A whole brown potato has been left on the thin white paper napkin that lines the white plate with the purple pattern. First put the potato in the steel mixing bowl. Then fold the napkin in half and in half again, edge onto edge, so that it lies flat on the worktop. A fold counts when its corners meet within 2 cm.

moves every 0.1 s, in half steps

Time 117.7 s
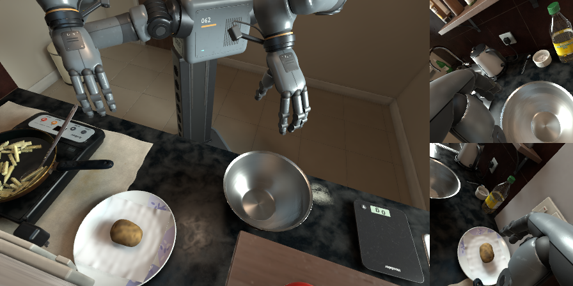C551 R442586356500600500547500412096t517487622i529606624m506607625r482607621e389599430 L542588350500600500454500589096t517513622i529394623m506393625r482393621e587555440

hold
L498500501
L491504501500500507500
L478510502498500520500
L463514504498500532500e517518501
L446514507499500545500e521522504
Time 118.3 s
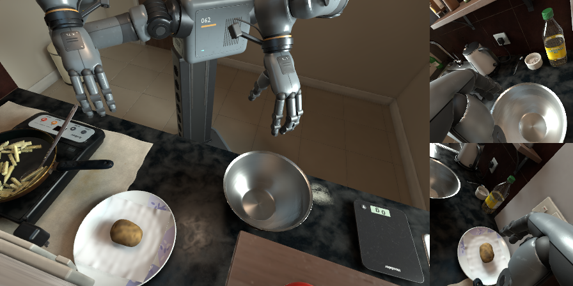C551 R442586356500600500547500412096t517487622i529606624m506607625r482607621e389599430 L536590351487599499454495589096t517513622i529394623m506393625r482393621e589557440

L433510512498498559500e529530506
L424500517501494572500e535540507
L420484522506490585500e538548510
L420462526511484596500e540554513
L431438529518478608500e542558517
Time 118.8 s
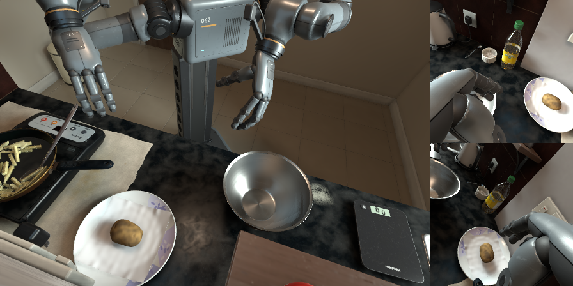C551 R442586356500600500547500412096t517487622i529606624m506607625r482607621e389599430 L513586355426567497462462585096t517513622i529394623m506393625r482393621e598568442

L452414529527474619500e547566523
L482394525536470627500e549570531
L520380518548468635500e548572537
L560376511557470638500e543576542
L600386503563472642500e540578548
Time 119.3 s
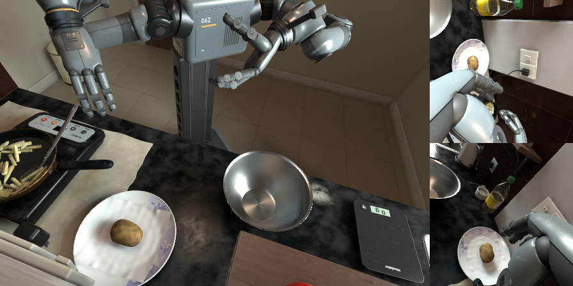C551 R442586356501600500547500412096t517487622i529606624m506607625r482607621e389599430 L512554360411462475519419555096t517513622i529394623m506393625r482393621e610585451

L635408496572474644500e537578555
L663442489578476647500e533574559
L675482489577480645500e530570566
L675522493578482642500e528560570
L662558502576484636500e520556569
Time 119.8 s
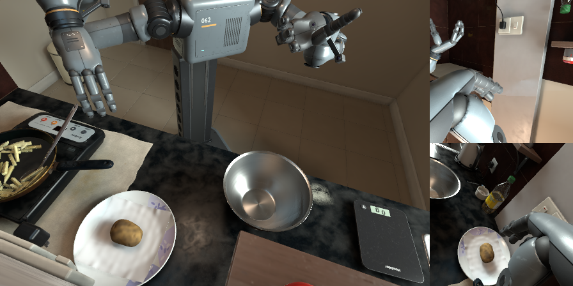C551 R442586356501600500547500412096t517487622i529606624m506607625r482607621e389599430 L557542356505441419594476523096t517513622i529394623m506393625r482393621e619602468

L640582517572484632500e515550568
L612608529572482625500e513542569
L585622540569482615500
L559630553568480606500
L538632564566478596500
